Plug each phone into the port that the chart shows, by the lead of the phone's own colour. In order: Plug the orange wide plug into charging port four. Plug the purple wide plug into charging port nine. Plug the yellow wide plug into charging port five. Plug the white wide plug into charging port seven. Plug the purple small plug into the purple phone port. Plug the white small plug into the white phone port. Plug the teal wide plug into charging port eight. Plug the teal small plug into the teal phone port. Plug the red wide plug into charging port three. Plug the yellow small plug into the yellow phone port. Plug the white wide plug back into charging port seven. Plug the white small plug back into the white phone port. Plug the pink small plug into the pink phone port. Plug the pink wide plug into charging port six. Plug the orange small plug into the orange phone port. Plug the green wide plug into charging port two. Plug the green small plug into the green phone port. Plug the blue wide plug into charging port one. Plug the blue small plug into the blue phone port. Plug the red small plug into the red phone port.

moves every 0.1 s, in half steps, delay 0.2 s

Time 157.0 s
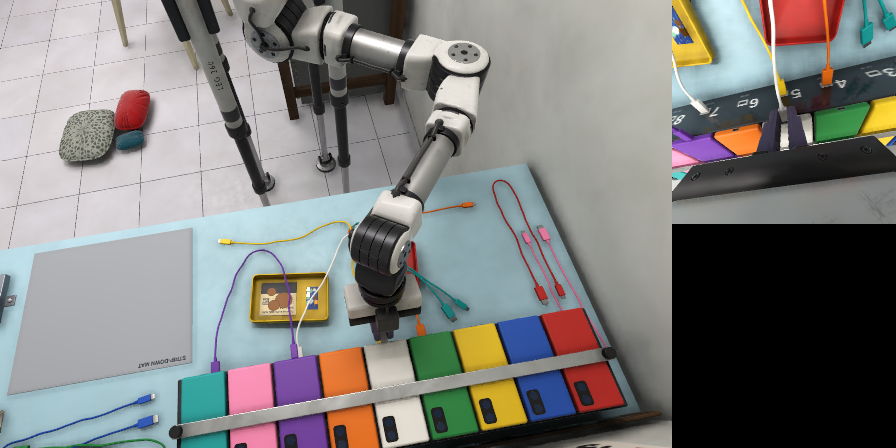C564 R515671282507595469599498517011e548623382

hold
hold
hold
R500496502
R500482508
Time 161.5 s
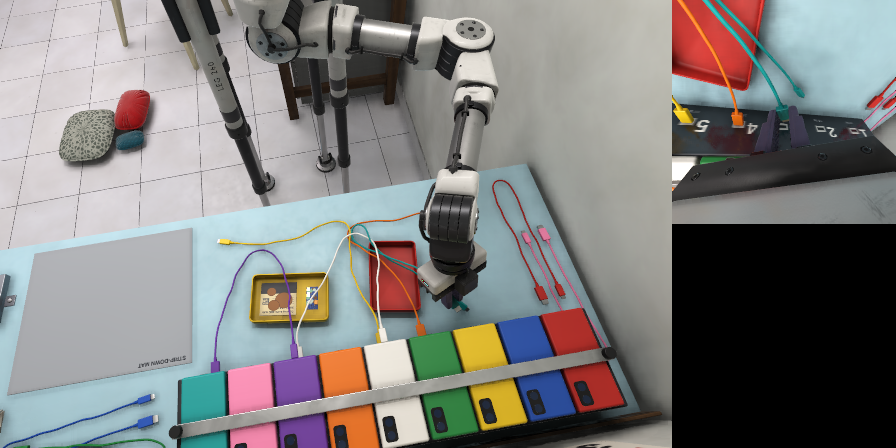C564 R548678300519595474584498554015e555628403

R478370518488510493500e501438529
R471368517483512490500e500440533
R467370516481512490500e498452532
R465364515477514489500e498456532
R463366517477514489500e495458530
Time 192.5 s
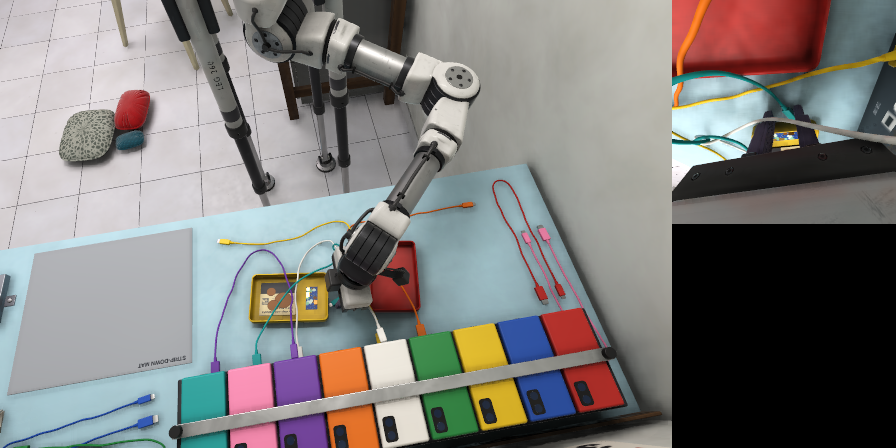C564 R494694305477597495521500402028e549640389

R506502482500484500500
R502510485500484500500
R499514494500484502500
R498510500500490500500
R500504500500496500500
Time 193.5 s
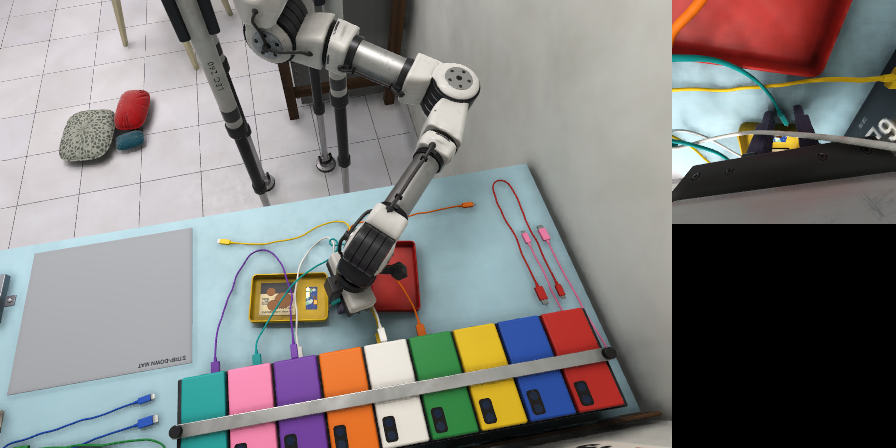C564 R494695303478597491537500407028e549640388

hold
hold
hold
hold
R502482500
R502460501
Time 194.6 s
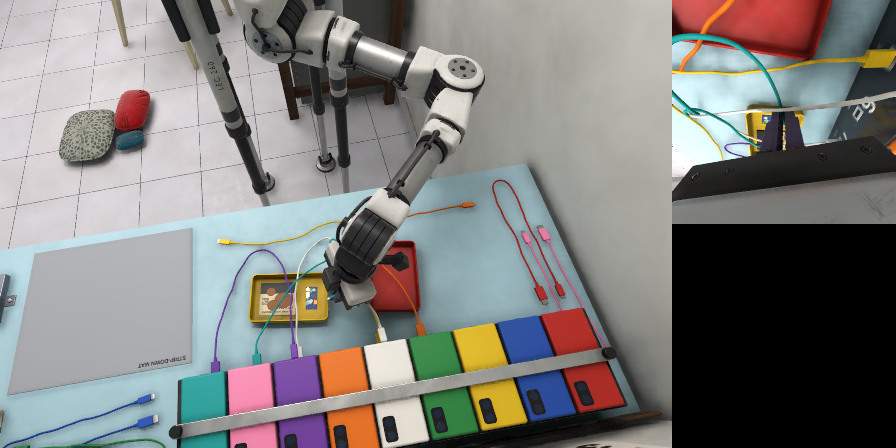C564 R494684304478597491537499407006e550635388

R443448535500508502500
R434460535501508504500e497480488
R428472534501508504500
R426482535499508504500
R424484533
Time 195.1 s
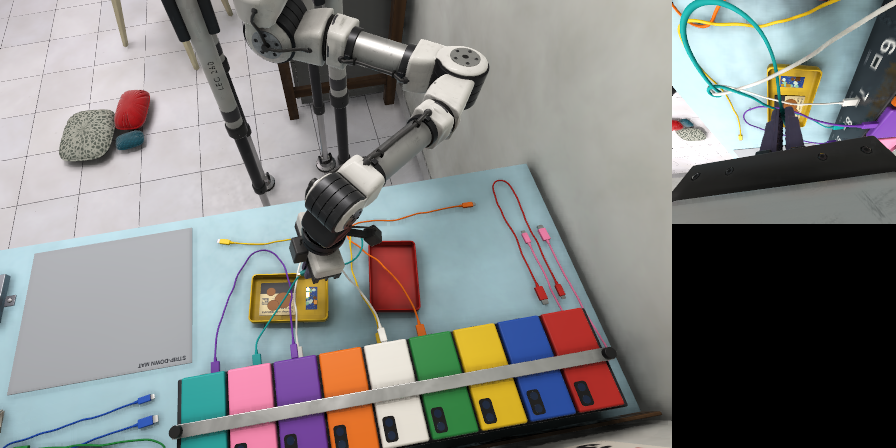C564 R479671312475597491532500405006e550629387

R424486533499506502500
R426488533500506502500e484490467
R437490528501506504500e485492471
R454492522500504502500e488492478
R474496513e495500489
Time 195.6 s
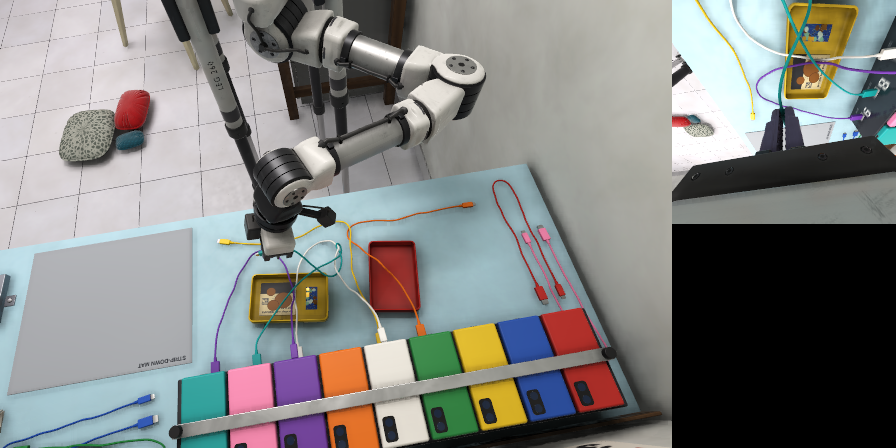C564 R460667320473596492526500404006e547627380

Re497498495
R498500500500502502500
hold
R502502500500500500500
hold
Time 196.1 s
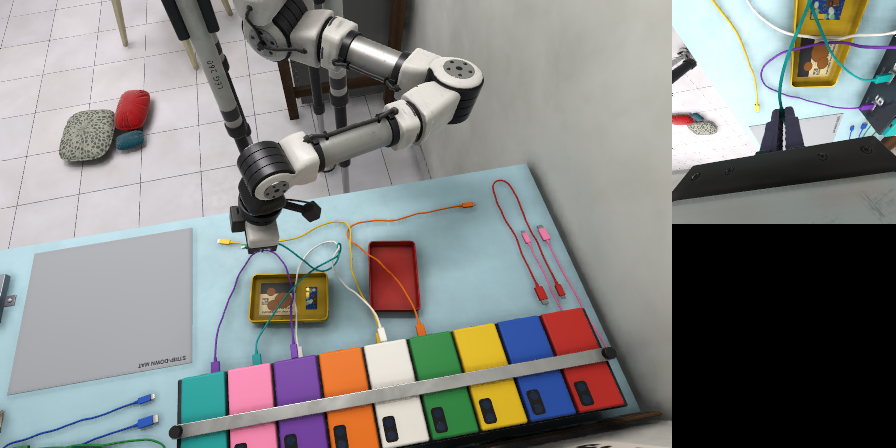C564 R455666322472596493524500403006e545626377

hold
hold
R481502497500498500500
R459506492500496500500
R440510490500496500500e469488450
R432512490500496500500
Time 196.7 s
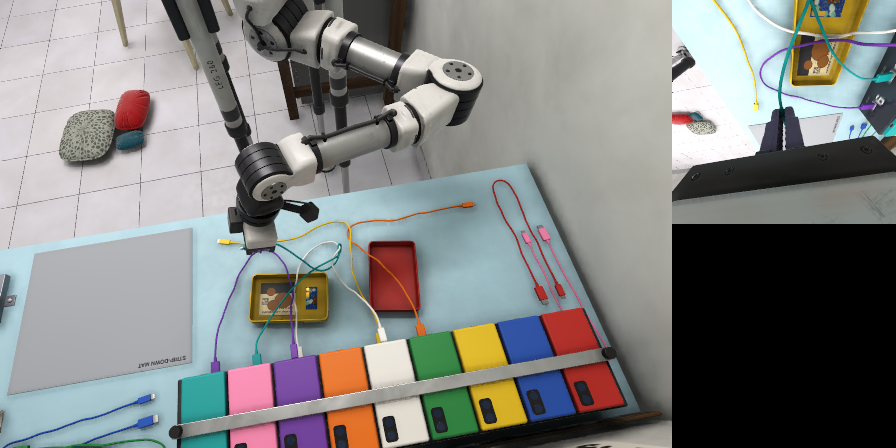C564 R453666322472596492526500403006e544627376

R427512489500494500500
R427510487500494500500
R425512488500494500500
R427512489500494500500
R438510491e456494457
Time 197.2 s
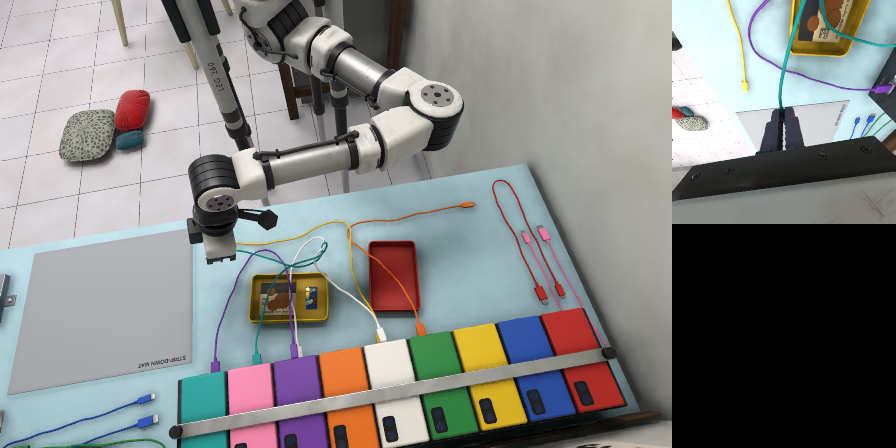C564 R435669318473596491530500405006e534625362

R452506491499496502500
R472504497
hold
hold
hold
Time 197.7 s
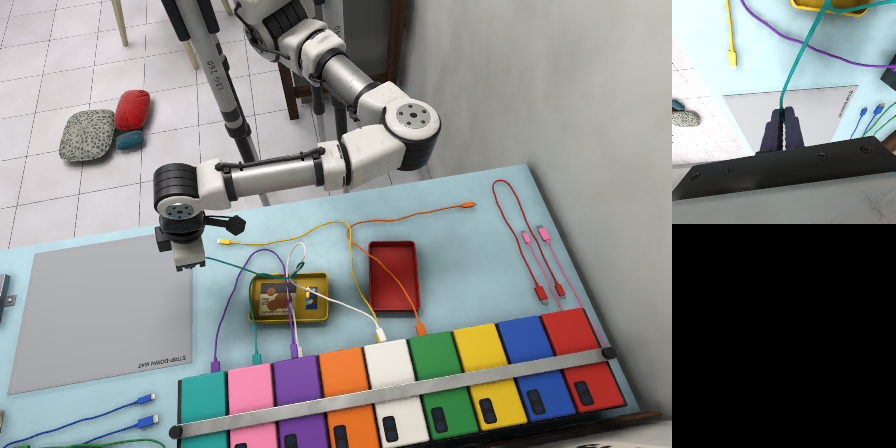C564 R423672316473596490533499406006e524624352

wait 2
R503500497500490502500
R508498492499480504500
R510498491497474505500
R512498489497472505500
R512500489498468507500
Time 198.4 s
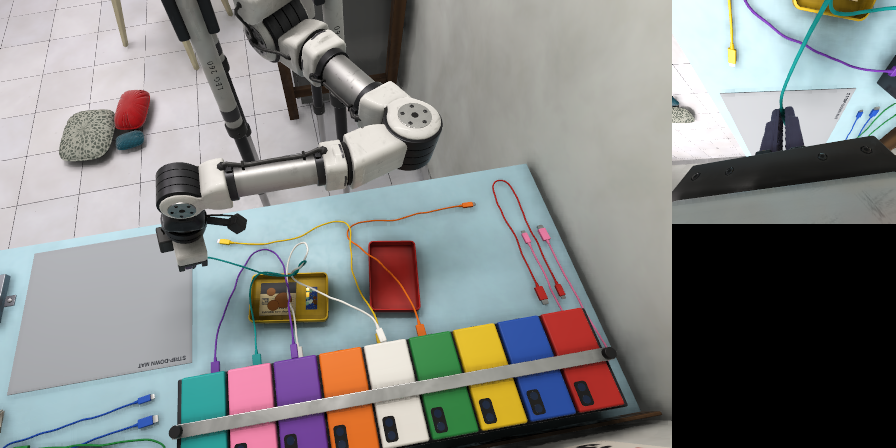C564 R423671316472595487540500408006e525625353

R514500488496468507500e516496515
R514498488496468507500
R512498489495468505500
R512498489495468505500
R512500489495468505500
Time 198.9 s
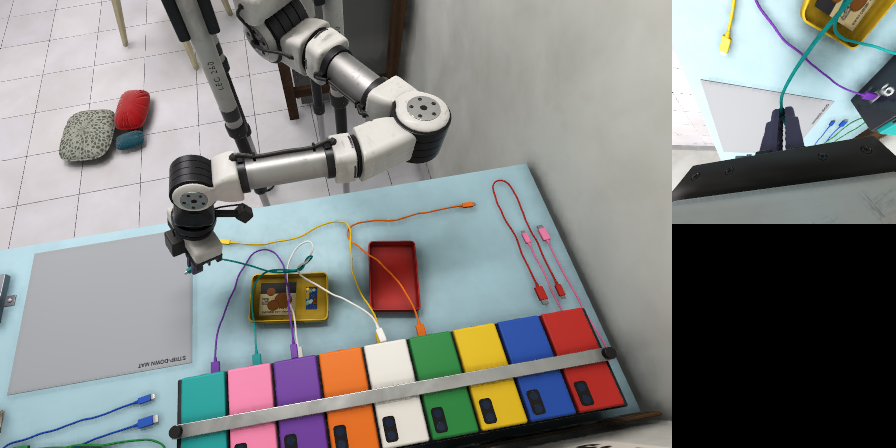C564 R427671313472593476563499422006e529625356

R512500489495468505500
R512500491495468503500
R514498488495468503500e502492501
R512498489495468503500
R512500489493468504500
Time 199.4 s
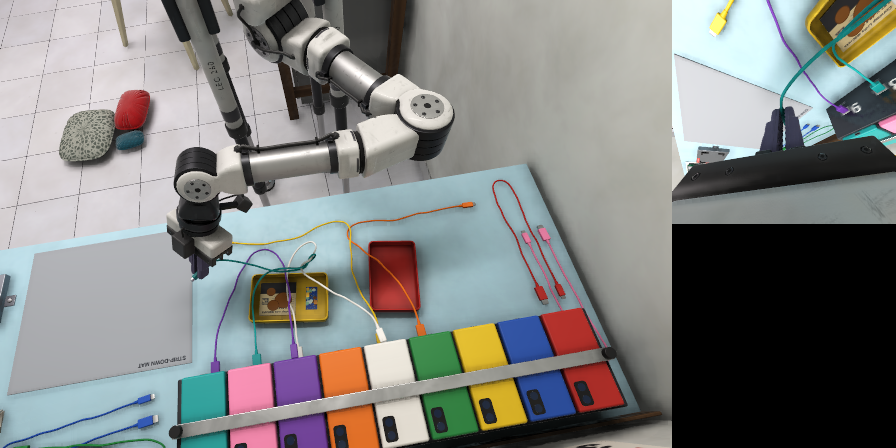C564 R430671310476590464583499444006e530625357

R512500489492468502500
R512500489494468501500
R512498489494468501500
R512500489492468502500e491496490
R514500490492468502500e487494489
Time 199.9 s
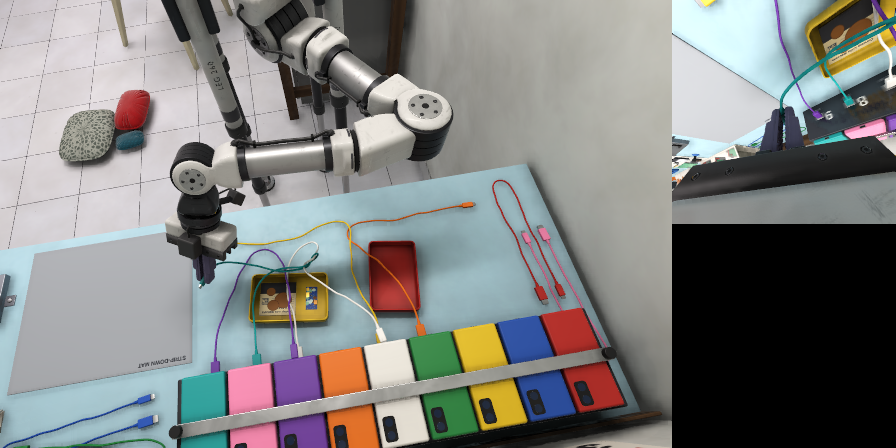C564 R433670307487587452596499472006e528625356

R512500491492468500500e482494484
R512500489494470500500e482496484
R512500489494472500500e484494485
R510500491496478499500
R505498495498486499500
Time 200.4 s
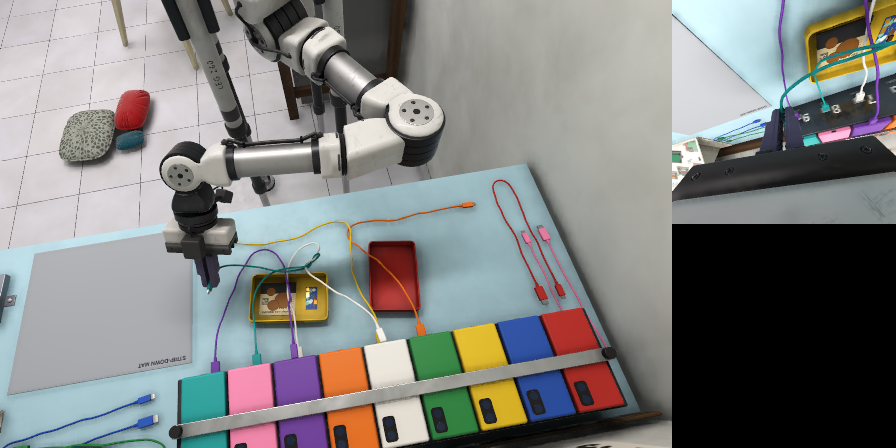C564 R436670304500583444600499497006e525623353

hold
R500500500500500500500
hold
hold
hold
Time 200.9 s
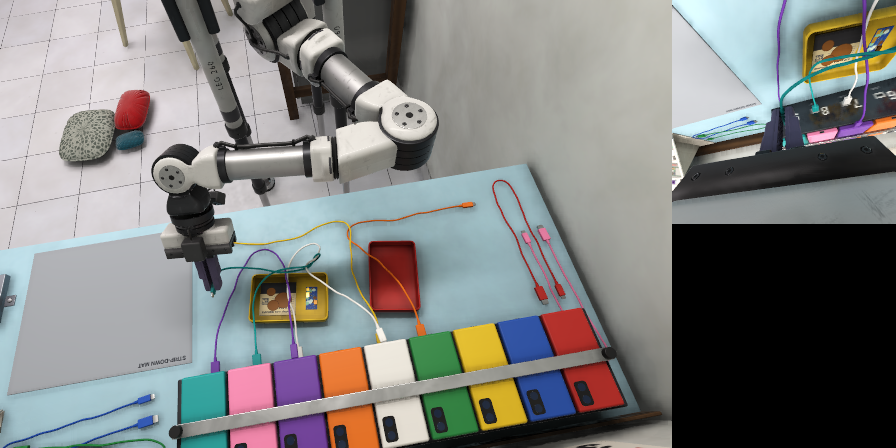C564 R438670303506582443600498508006e523623351

hold
R513492511502500501500
R528482520506500500500
R542474529509500502500
R547470534511500501500
R552468536512500499500e544484545
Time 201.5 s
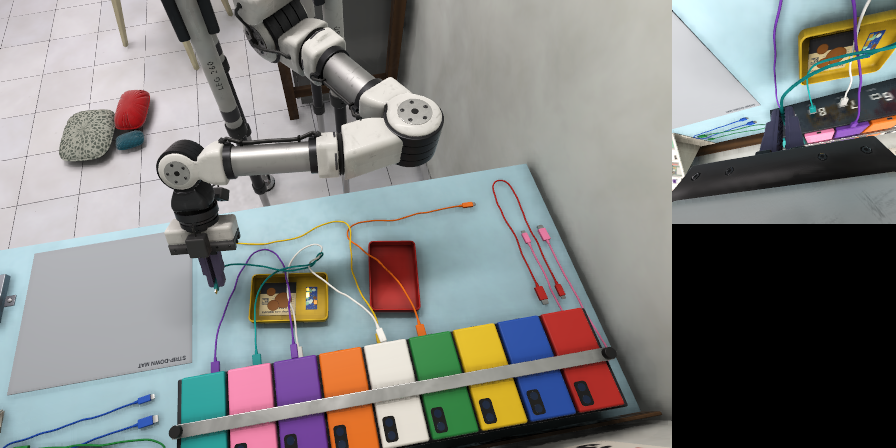C564 R440668305505583444600499508006e526623354

R552468536512500499500e543480547
R552468536513500501500
R552470536513500501500
R552470536512500499500
R554470536512498499500
